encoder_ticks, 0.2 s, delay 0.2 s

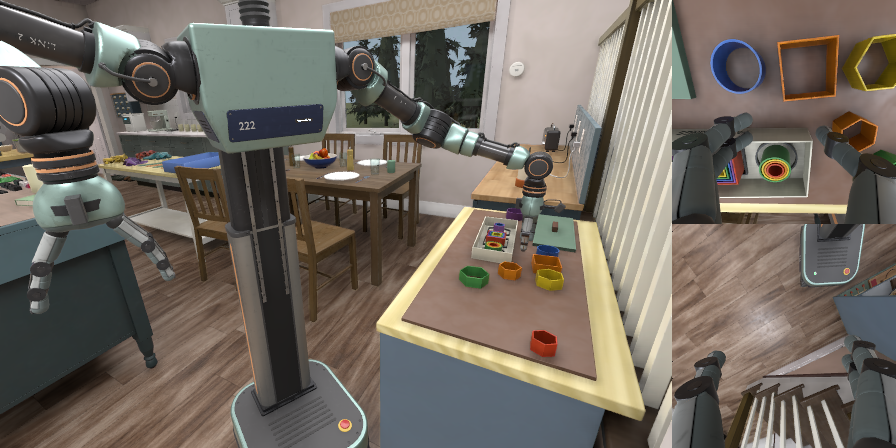R joints -19 111 130 -87 62 133, 366 -367 308, -1 0 -100, 0 100 0, 126, tips 0 -75 146, 12 74 147, -12 74 147. L joints 2 57 57 61 -74 87, 361 674 82, 0 0 -100, 43 -90 0, 70, tips 0 44 145, 12 -42 146, -12 -43 146. Torso joints 842. Base. Camera 873 -298 534, -80 47 -36, 52 85 -5
1831,3313,3528,1062,2754,3559,126,0,-75,146,12,74,147,-12,74,147,2071,2698,2691,2741,1204,3033,70,0,44,145,12,-42,146,-12,-43,146,842,0,0,2048

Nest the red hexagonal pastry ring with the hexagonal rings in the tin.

1833,3311,3530,1061,2755,3561,126,0,-75,146,12,74,147,-12,74,147,2071,2697,2690,2740,1204,3033,70,0,44,145,12,-43,146,-12,-43,146,842,-31,7,1934
